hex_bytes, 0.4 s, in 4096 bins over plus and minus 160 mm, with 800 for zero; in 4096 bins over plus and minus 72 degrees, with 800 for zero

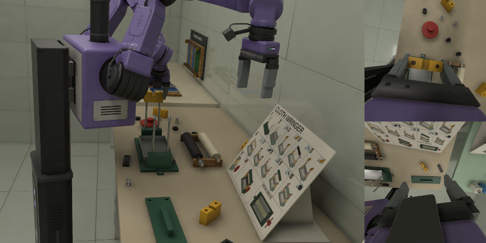R 203 217 955, 0 100 0, 44 0 -90, 94. L -82 399 1483, -10 86 49, 98 1 19, 76. Base. Camera 605, 3 32 95, 100 -8 0

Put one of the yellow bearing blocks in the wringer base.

8008008008008008000007747F88FA8008008004DF800800800
